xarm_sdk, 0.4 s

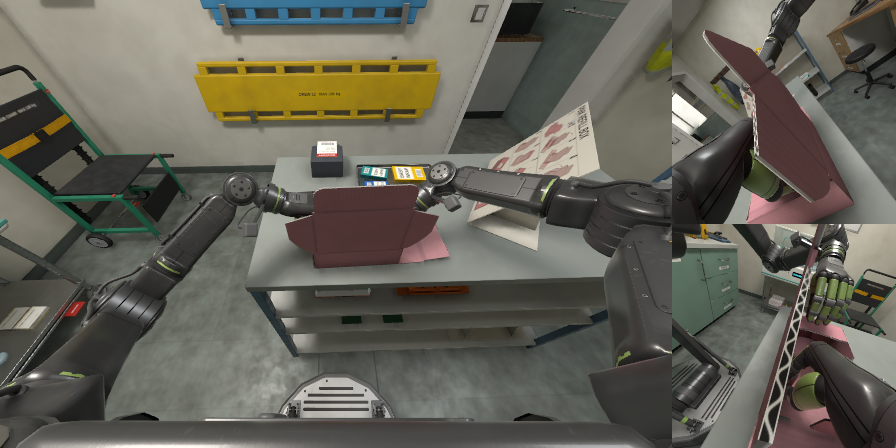R 443 -135 894, -38 8 -92, 4 100 7, 0, tips 2 46 121, 20 42 122, 8 55 126, -10 43 56, -22 42 51. L 460 23 948, 4 -39 -92, -10 92 -39, 39, tips 15 -22 123, 21 -76 126, 4 -77 126, -12 -76 122, -28 -79 109. Base. Head 0 49. Camera 99 -1 1386, 66 0 -75, 0 -100 0
right.set_servo_cartesian([442.8, -134.9, 894.1, 175.5, -22.7, 179.4])
right.set_gripper_position(0)
right.move_thumb(1.7, 46.1, 120.5)
right.move_index(19.9, 42.3, 121.7)
right.move_middle(8.1, 55.2, 126.0)
right.move_ring(-9.7, 42.5, 56.0)
right.move_little(-22.0, 41.9, 50.6)
left.set_servo_cartesian([460.2, 23.1, 947.6, -157.3, -0.4, -173.7])
left.set_gripper_position(347)
left.move_thumb(15.1, -22.1, 123.5)
left.move_index(20.7, -76.1, 125.8)
left.move_middle(4.0, -76.6, 125.6)
left.move_ring(-12.5, -76.5, 121.8)
left.move_little(-27.7, -79.2, 109.4)
base.move(0.0, 0.0, 0.0)
head.move(0.1, 48.7)

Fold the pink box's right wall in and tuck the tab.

right.set_servo_cartesian([442.8, -134.2, 889.4, 175.7, -22.9, 179.4])
right.move_thumb(18.1, 71.9, 108.2)
right.move_index(19.4, 34.9, 117.6)
right.move_middle(4.5, 38.4, 117.0)
right.move_ring(-9.8, 42.7, 56.0)
right.move_little(-21.7, 41.9, 50.5)
left.set_servo_cartesian([460.0, 33.9, 944.1, -171.3, -0.2, -173.5])
left.set_gripper_position(482)
left.move_thumb(14.9, -12.0, 124.7)
left.move_index(20.7, -75.0, 125.4)
left.move_middle(3.8, -76.7, 125.2)
left.move_ring(-12.5, -79.0, 121.7)
left.move_little(-27.7, -80.8, 109.2)
base.move(0.0, 0.1, 0.0)
